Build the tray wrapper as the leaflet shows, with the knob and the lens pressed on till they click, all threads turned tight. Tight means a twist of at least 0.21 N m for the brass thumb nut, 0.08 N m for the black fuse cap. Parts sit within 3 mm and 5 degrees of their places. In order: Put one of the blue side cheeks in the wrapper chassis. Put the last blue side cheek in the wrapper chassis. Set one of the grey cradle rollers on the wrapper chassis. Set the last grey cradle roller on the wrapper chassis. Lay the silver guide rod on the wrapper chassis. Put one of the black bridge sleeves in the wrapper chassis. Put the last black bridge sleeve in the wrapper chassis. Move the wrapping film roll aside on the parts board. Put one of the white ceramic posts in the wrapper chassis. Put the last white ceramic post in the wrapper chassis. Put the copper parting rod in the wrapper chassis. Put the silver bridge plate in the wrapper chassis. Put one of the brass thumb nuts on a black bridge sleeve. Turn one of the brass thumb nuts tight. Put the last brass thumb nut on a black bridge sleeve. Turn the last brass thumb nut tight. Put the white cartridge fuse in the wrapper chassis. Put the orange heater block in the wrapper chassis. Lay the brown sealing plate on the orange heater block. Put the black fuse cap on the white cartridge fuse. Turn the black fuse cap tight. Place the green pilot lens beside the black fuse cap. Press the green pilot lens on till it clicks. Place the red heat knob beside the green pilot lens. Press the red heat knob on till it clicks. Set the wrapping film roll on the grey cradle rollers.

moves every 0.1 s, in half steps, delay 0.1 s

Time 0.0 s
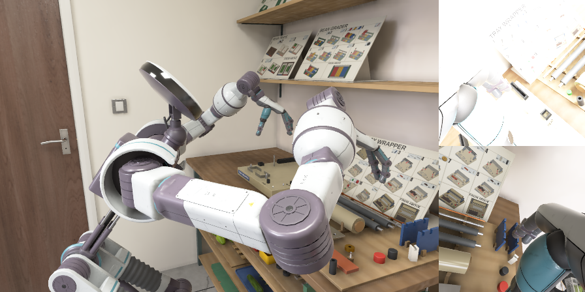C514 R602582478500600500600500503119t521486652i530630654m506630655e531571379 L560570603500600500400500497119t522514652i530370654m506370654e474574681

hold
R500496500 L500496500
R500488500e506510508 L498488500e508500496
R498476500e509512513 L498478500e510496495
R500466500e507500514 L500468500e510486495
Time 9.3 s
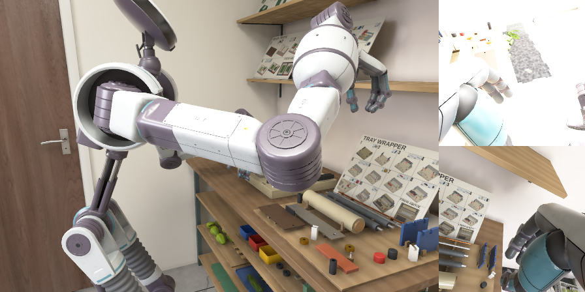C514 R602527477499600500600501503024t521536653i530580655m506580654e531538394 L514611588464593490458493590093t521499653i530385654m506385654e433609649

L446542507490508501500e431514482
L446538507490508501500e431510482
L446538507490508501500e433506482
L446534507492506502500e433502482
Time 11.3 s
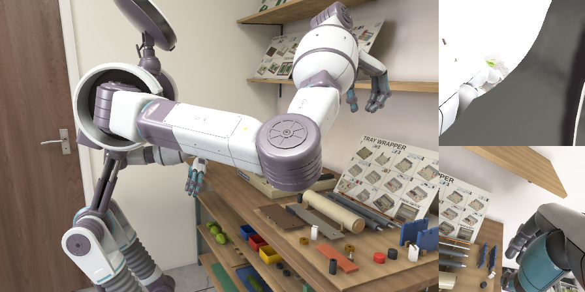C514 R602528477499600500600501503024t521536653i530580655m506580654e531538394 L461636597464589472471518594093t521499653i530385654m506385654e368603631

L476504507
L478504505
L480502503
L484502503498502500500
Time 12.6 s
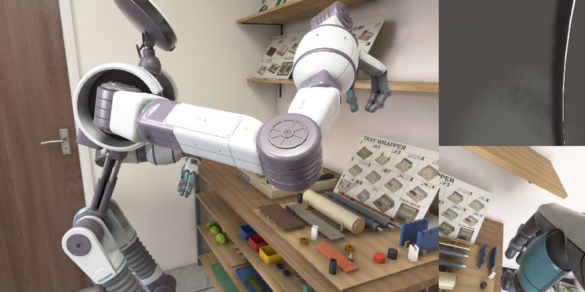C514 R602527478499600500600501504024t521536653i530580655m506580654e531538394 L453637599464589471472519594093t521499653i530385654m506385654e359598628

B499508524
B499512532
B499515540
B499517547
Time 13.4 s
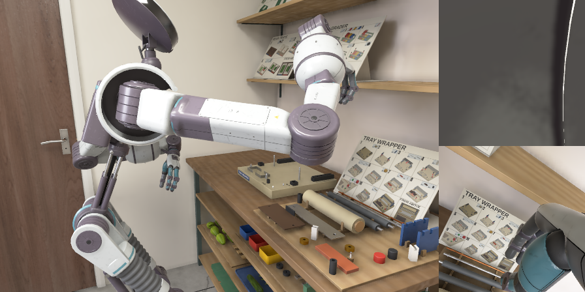C514 R602528537499600500596501528024t521536653i530580655m506580654e552538434 L428637618473589463449519584093t521499653i530385654m506385654e333598624

B497526574
B497528577
B497529580
B496530581
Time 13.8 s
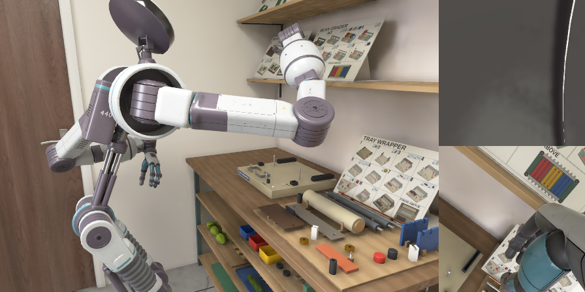C514 R589528590499600499587501549024t521536653i530580655m506580654e564538477 L402637629482589458432520570093t521499653i530385654m506385654e308598614

B496530582
B496530583
B497529583
B497529581
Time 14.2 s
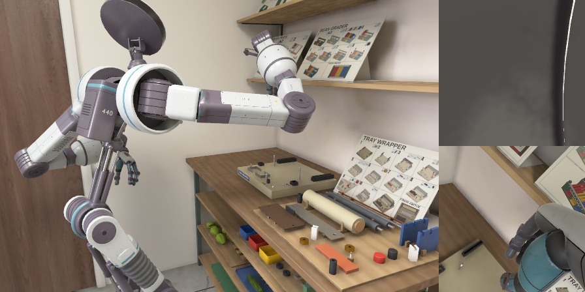C514 R561527644499600499572501569024t521536653i530580655m506580654e565538528 L370637635493589454416520551093t521499653i530385654m506385654e283598597

B497528578
B497527574
B497526571
B497524566
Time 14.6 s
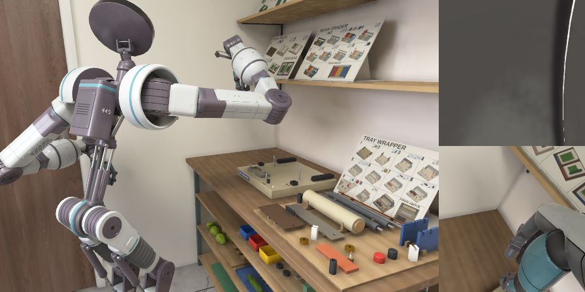C514 R525528686500600499554501584024t521536653i530580655m506580654e555538575 L341637633504589454407520530093t521499653i530385654m506385654e265598575

B497522561
B498520555
B499518549
B499515542
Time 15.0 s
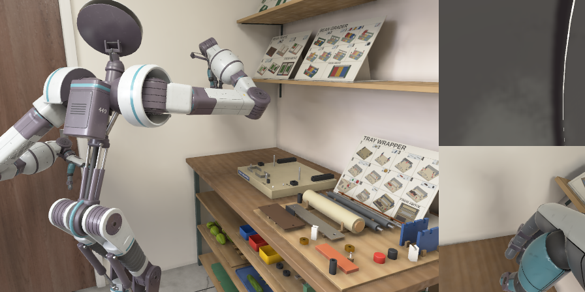C514 R490527712500600499538501592024t521536653i530580655m506580654e539538609 L319637626512589455403520513093t521499653i530385654m506385654e254598555

B499512534
B499509526
L502498498 B500507518
B500504510
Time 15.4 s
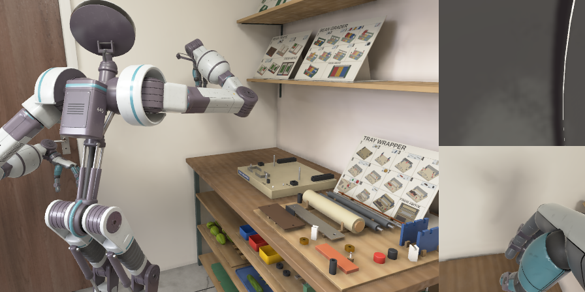C514 R470527723500600499529501596024t521536653i530580655m506580654e527538628 L307637621516589457402520504093t521499653i530385654m506385654e250598542

hold
hold
hold
hold
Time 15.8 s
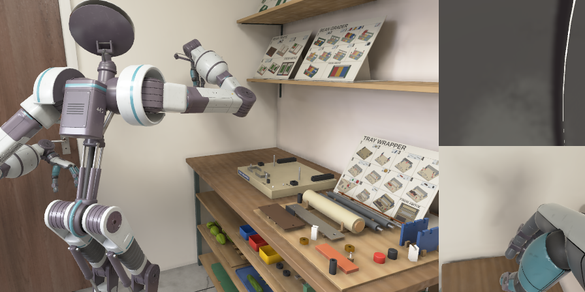C514 R468527724500600499528501596024t521536653i530580655m506580654e525538630 L307637620517589457402520503093t521499653i530385654m506385654e249598541

hold
hold
hold
hold
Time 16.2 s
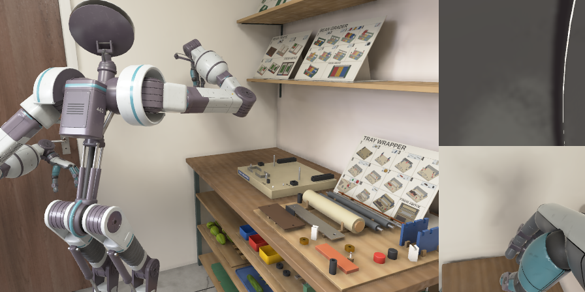C514 R468527724500600499528501596024t521536653i530580655m506580654e525538630 L306637620517589457402520503093t521499653i530385654m506385654e249598541

R500494500e504488498
R500486500e506476496
R500472500e508460494
R500462500e510446493
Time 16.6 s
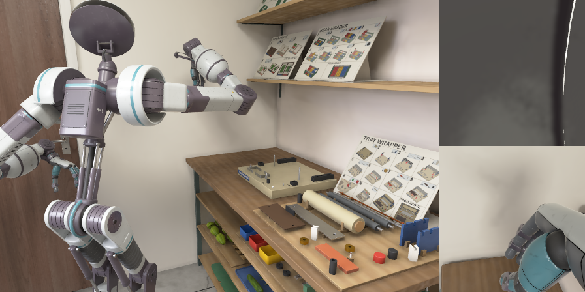C514 R468525724500600499528501596024t521536653i530580655m506580654e526536630 L306637620516589457402519503093t521499653i530385654m506385654e249598541

R500458500e510440493
R498460500e508444492
R500468500e506456492
R500476498e504468492
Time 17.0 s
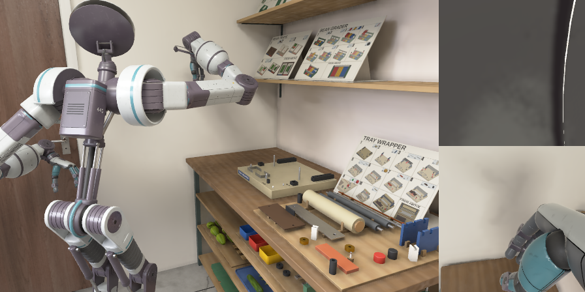C514 R468517724500600499528501596024t521536653i530580655m506580654e528524629 L306637620517589457402520503093t521499653i530385654m506385654e249598541

Re504484494
R502496500
hold
hold
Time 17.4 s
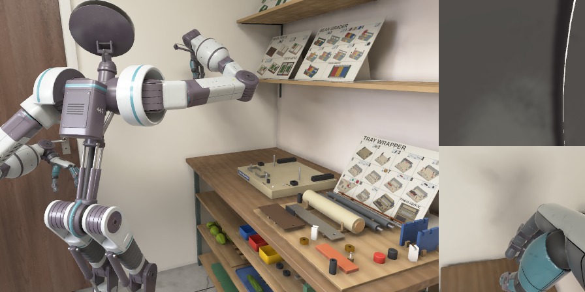C514 R468515724500600499528501596024t521536653i530580655m506580654e529519627 L306637620517589457402520503093t521499653i530385654m506385654e249598541

hold
R498500500e507478488
Re513458477
R500496500e513450475
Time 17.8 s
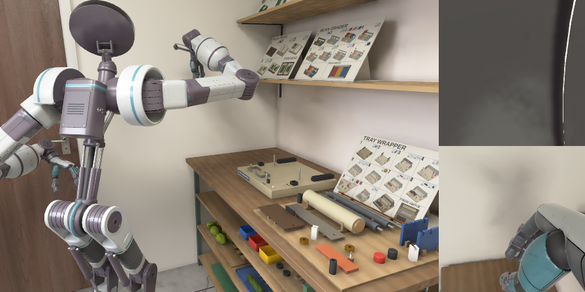C514 R468515724500600499528501596024t521536653i530580655m506580654e529517627 L306637620516589457402519503093t521499653i530385654m506385654e249598541

Re511450475
Re509450474
Re509452472
Re507454474
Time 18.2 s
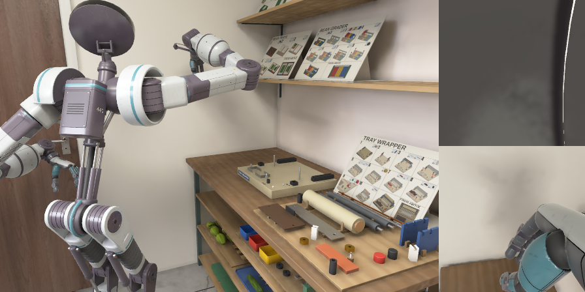C514 R468515724500600499528501596024t521536653i530580655m506580654e532506621 L306637620517589457402520503093t521499653i530385654m506385654e249598541

Re505452474
Re501452478
Re501452476
Re501454478
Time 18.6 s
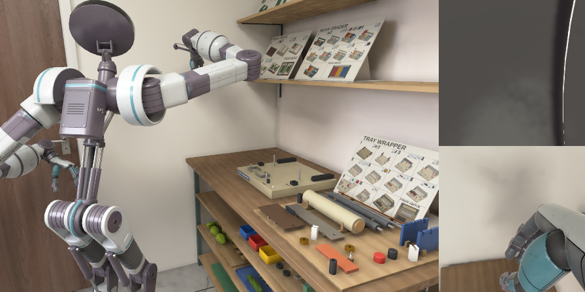C514 R468515724500600499528501596024t521536653i530580655m506580654e532496616 L306637620517589457402520503093t521499653i530385654m506385654e249598541

Re499464482 Le498498500
hold
hold
hold
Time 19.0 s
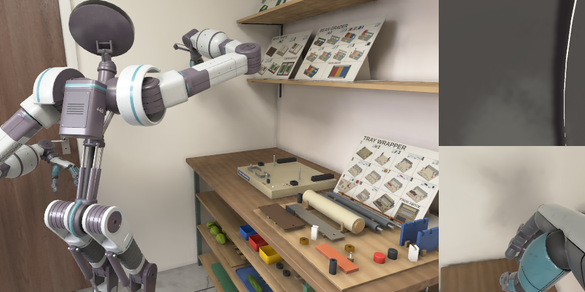C514 R468515724500600499528501596024t521536653i530580655m506580654e532489613 L306637620517589457402520503093t521499653i530385654m506385654e249598541

hold
hold
R506500494500502500500
R519502487500504500500
R542506472500510500500
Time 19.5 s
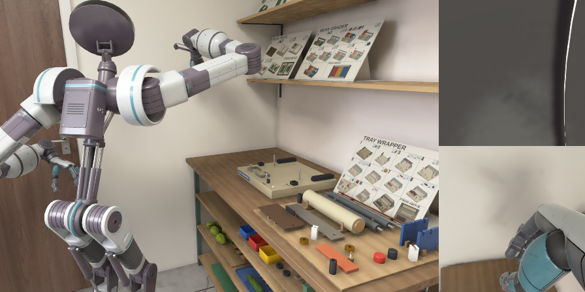C514 R468515724500600499529501596024t521536653i530580655m506580654e533489612 L306637620517589457402520503093t521499653i530385654m506385654e249598541

R564514457500516500500e529510447
R587524439500524500500e540516422
R602532423500528500500
R609538414500530500500
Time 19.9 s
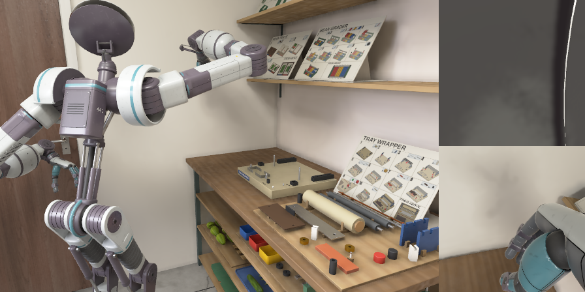C514 R481518715500600500540500592024t521536653i530580655m506580654e539491601 L306637621517589457402520503093t521499653i530385654m506385654e249598541

R609538412500530500500e540540396
R607538410498530500500e532536396
R603538407498532500500e526536395
R601540405498532498500e520538397
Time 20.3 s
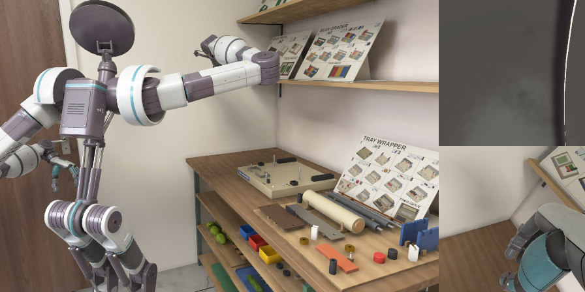C514 R505526696499600500560500580024t521536653i530580655m506580654e548500578 L307637620517589457402520503093t521499653i530385654m506385654e249598541

R601538403498532498500
R601540401498532500500
R600542399498530500500
R598540399498530498500
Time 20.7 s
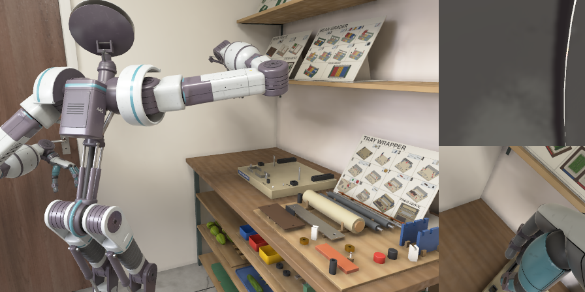C514 R527535675499600501577500564024t521536653i530580655m506580654e551510555 L306637620517589457402520503093t521499653i530385654m506385654e249598541

R596538399498532498500
R594540397498532500500
R592542395498530500500
R592540393498530498500e475540403
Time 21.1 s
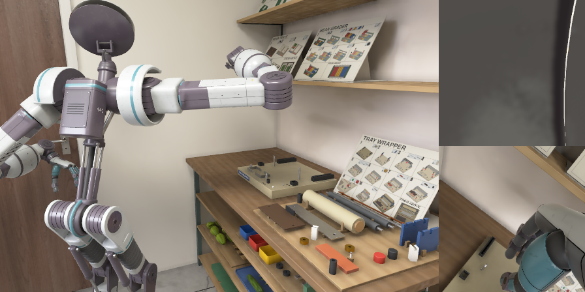C514 R547544652499600500590501544024t521536653i530580655m506580654e549520532 L306637620517589457402520503093t521499653i530385654m506385654e249598541

R590540393500532498500e471542410 Le498500502
R586540390500532500500e465540414
R584538390500530500500e462534418
R584544388498530498500e460530424
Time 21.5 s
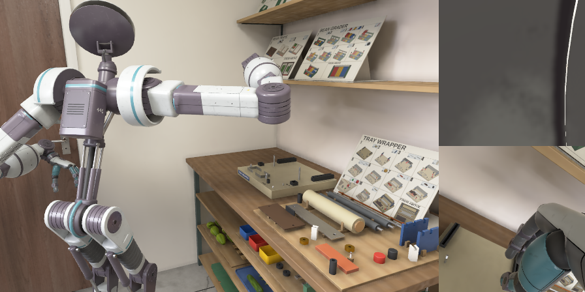C514 R567552629499600501598501522024t521536653i530580655m506580654e542529511 L306637620517589457402520503093t521499653i530385654m506385654e249598541

R582544388498532498500e460528430
R580542386498532498500e460524432
R578542386498530500500e459522438
R576540384500530500500e459520442
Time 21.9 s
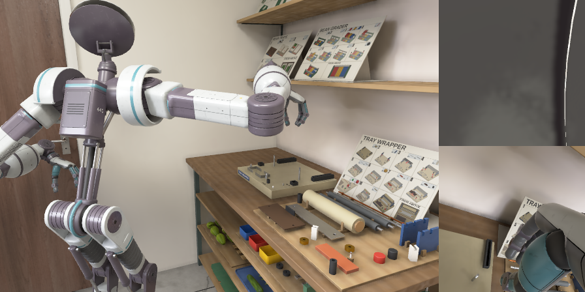C514 R585562604500600500600500499024t521536653i530580655m506580654e533535494 L306637620517589457402520503093t521499653i530385654m506385654e249598541

R576542384500532498500e461518448
R574542384498532498500e466516458
R572544384498530498500e466514460
R572542382500530498500e468514464
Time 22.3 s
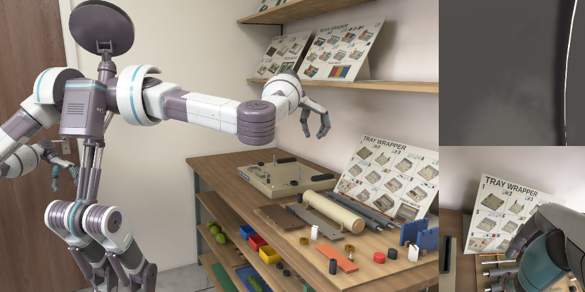C514 R601571579499600500597501476024t521536653i530580655m506580654e525539483 L306637620517589457402520503093t521499653i530385654m506385654e249598541

R571542380500532498500e473512473
R571544380498532498500e477510477
R568544382498530498500
R568542382500530498500
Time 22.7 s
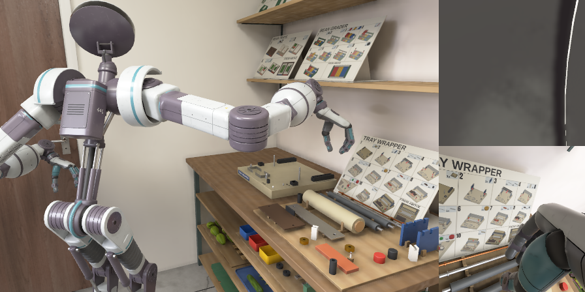C514 R616581552499600501589501454024t521536653i530580655m506580654e519542477 L306637620517589457402520503093t521499653i530385654m506385654e248598541

R568542382500530498500e494504494
R569544380498530498500e498510500
R569546380498530498500e506506506
R567546379498532498500e509504515
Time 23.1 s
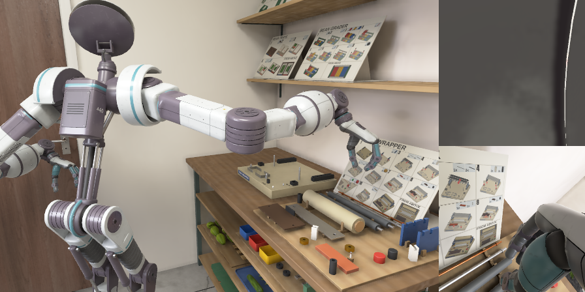C514 R631590526499600501576501435024t521535653i530580655m506580654e517543475 L306637620517589457402520503093t521499653i530385654m506385654e249598541

R565542379498532496500e517502519
R565544379498530496500e523500525
R563544379498530498500e530500536
R558544383498530498500
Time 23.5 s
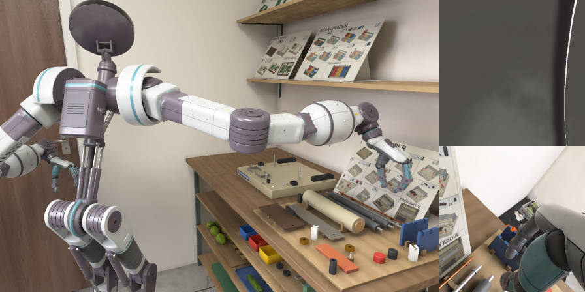C514 R645600499499600501559501419024t521535653i530580655m506580654e521544479 L306637620517589457402520503093t521499653i530385654m506385654e249598541

R554544389498528496500
R545538406498524496500
R534534428498518498500
R522522455496510496500
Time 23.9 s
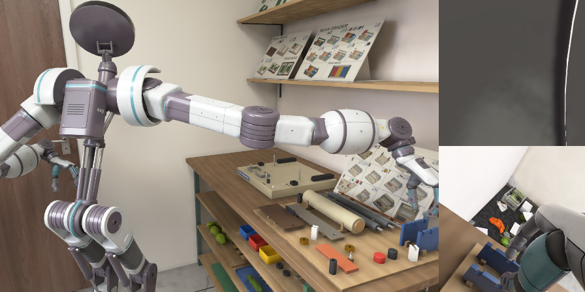C514 R656610474499600502540502409024t521535653i530580655m506580654e530543491 L307637620517589457402520503093t521499653i530385654m506385654e249598541

R513512479496506496500
R506504492
hold
hold
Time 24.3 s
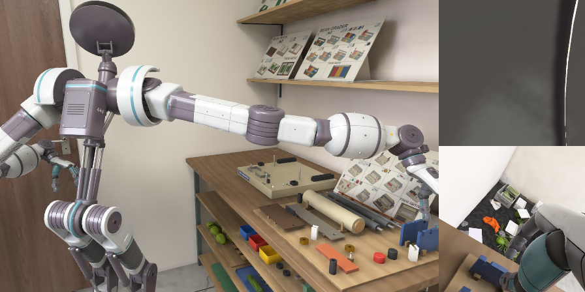C514 R659614468500600501535501406024t521535653i530580655m506580654e534543498 L306637620516589457402519503093t521499653i530385654m506385654e248598541

R502500502
R502502502
R500506500
R496512500
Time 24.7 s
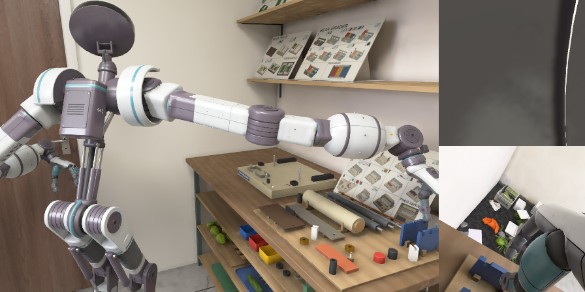C514 R659614468500600500535500406024t521535653i530580655m506580654e534543498 L306637620516589457402520503093t521499653i530385654m506385654e248598541

R496522500500502500500
R496532498
R498536500
R500534500
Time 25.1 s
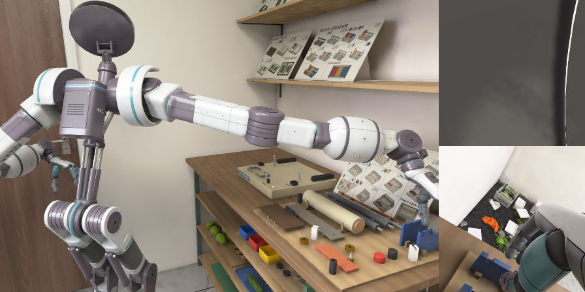C514 R658618468500600500535500406024t521535653i530580655m506580654e534545498 L306637620517589457402520503093t521499653i530385654m506385654e248598541

R500526500
R500518500
R500510500
hold
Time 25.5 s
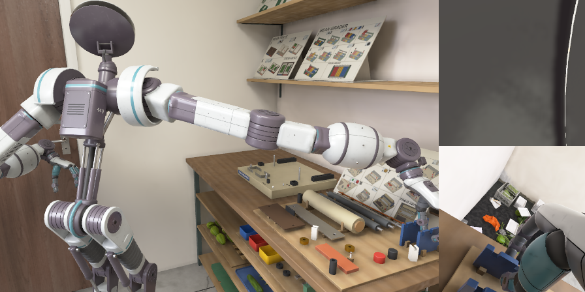C514 R658624467500600500535500406024t521535653i530580655m506580654e535547500 L306637620516589457402519503093t521499653i530385654m506385654e248598541

hold
Rt500501500i500497500m500498500
Rt500504500i500494500m500495500
hold
Rt500504500i500494500m500495500
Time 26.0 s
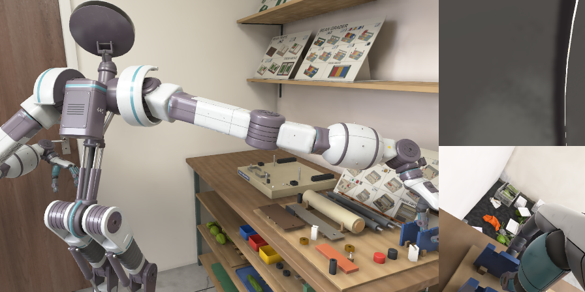C514 R658625468500600500535500406021t522537653i530577655m506579654e535548501 L306637620516589457402520503093t521499653i530385654m506385654e248598541

Rt500504500i500494500m500495500
Ri500494500m500495500
Rt500504500i500493499m500495500
Rt500504500i500494499m500495500
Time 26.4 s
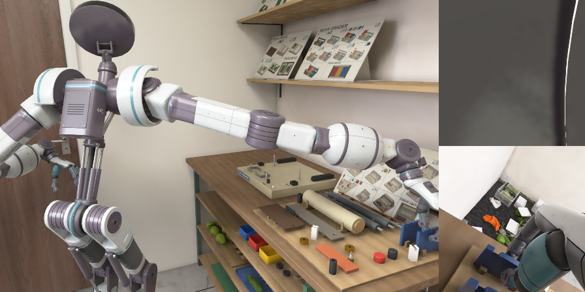C514 R658625468500600500535500406009t522542653i530570655m506572655e535548500 L306637620516589457402520503093t521499653i530385654m506385654e248598541

Rt500499500i500499499m500495500
Rt500501500i500498500m500499500
Rt500510497i500493497m500498498
Rt501519494i499487495m500496497
Rt502524491i499484493m501493496
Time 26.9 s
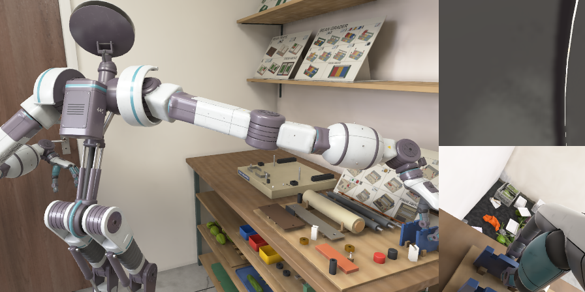C514 R658625467500600500534500406005t522542653i530567655m506568655e535547501 L306637620516589457402520503093t521499653i530385654m506385654e248598541

hold
Ri500484493
hold
hold
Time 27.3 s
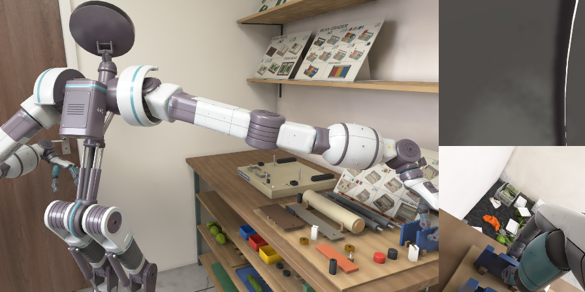C514 R658625467500600500534500406002t522544653i530567655m506568654e535548501 L306637620516589457402519503093t521499653i530385654m506385654e248598541

hold
hold
R500500502
hold
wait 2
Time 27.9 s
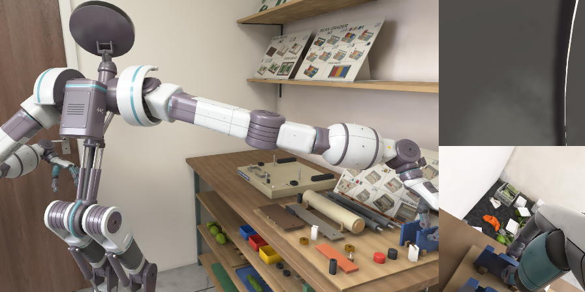C514 R658625468500600500534500406002t522544653i531567655m506568654e535548501 L306637620516589457402519503093t521499653i530385654m506385654e248598541

R500494500
R500486500
R498474500
R498464502
R500456500
